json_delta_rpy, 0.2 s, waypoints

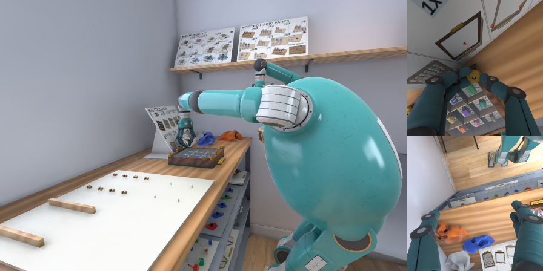R 291 -359 245, 0 0 -100, 0 100 0, 126, tips 0 -75 146, 12 74 147, -12 74 147. L 609 -63 60, 0 0 -100, -39 -92 0, 14, tips 0 16 145, 12 -15 146, -12 -15 146. Base. Camera -43 822 299, 51 -84 -17, -86 -52 -3

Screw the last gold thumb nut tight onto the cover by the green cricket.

{"right": {"position": {"x": 0.0, "y": 0.4, "z": 0.3}}, "left": {"position": {"x": -0.4, "y": 0.8, "z": 1.0}, "rotation": {"roll": -0.4, "pitch": -0.3, "yaw": -10.6}, "grip": 0.00, "thumb": {"thumb_x": 0.0, "thumb_y": -29.1, "thumb_z": -16.4}, "index": {"index_x": 0.0, "index_y": 22.5, "index_z": -10.7}, "middle": {"middle_x": 0.0, "middle_y": 24.7, "middle_z": -11.8}}, "base": {"forward": -0.1, "left": 0.0, "turn_left": 0.0}}
